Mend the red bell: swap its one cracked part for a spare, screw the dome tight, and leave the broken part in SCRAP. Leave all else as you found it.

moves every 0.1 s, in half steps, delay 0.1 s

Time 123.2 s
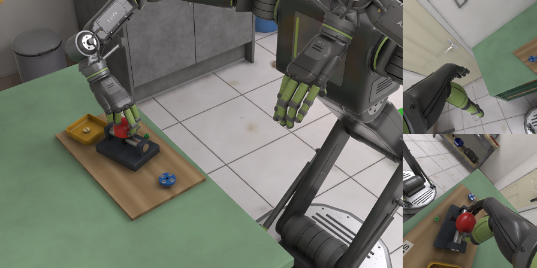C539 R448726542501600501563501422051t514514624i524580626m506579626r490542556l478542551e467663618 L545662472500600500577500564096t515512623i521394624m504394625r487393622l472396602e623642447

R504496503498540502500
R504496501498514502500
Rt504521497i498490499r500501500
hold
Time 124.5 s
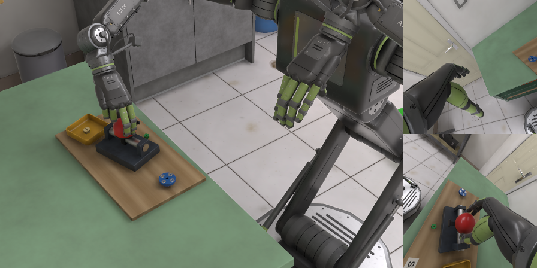C539 R448725542500600500547500412063t515508625i524586626m506585626r490542557l478541552e469662627 L545662472500600500577500564096t515512623i521394624m504394625r487393622l472396602e623642447

R502496500502422500500t499500500m500500499r500499506l501499505e483500424
R502496498500404500500t500501500i500499500m500499500l501499504
R502496498500394500500r500499505l501499504
R504498501502390500500r500500502
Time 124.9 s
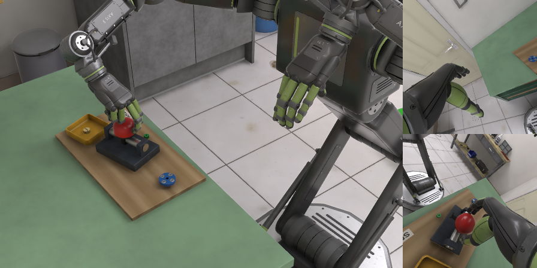C539 R448724542500600500588499453066t515507624i524587625m506587625r490540564l479539558e466662613 L545662472500600500577500564096t515512623i521394624m504394625r487393622l472396602e623642447

R504498501502388502500r500500502
R504496501502388502500l500500501
R502496500502388502500
R502498502502388502500e515476438
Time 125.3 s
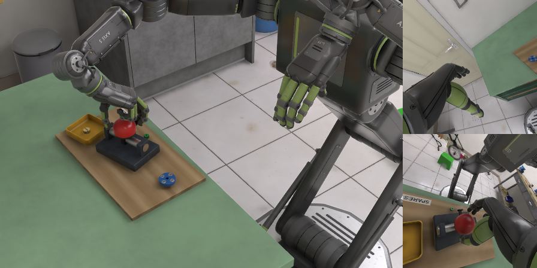C539 R448724542500600499594500533065t515507624i524587626m506587625r490540566l479539559e467664592 L545662472500600500577500564096t515512623i521394624m504394625r487393622l472396602e623642447

R502498502502388502500
R502496502502388500500e512466476
R502498502502388500500
R500498502500388500500
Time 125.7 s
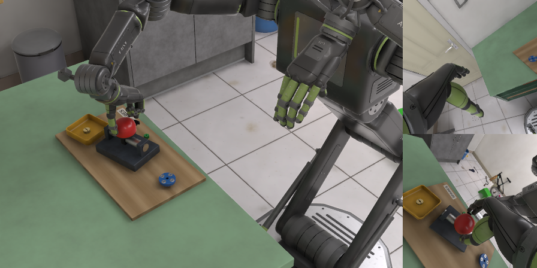C539 R448724542501600500539500592065t515507624i524587626m506587625r490540566l478539560e469658583 L545662471500600500577500564096t515512623i521394624m504394625r487393622l472396602e623642447

R500498502500390500500
R502498502500388500500
R502498502500388500500e500466549
R502500502500390500500e496482560
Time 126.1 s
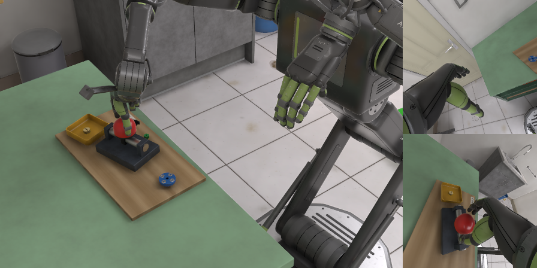C539 R448724542501600500457501590065t515507624i524587626m506587625r490540566l478539560e469652589 L545662472500600500577500564096t515512623i521394624m504394625r487393622l472396602e623642447

R502500502500392502500
R500500502500390502500
R500498502502390500500
R502498502500388500500
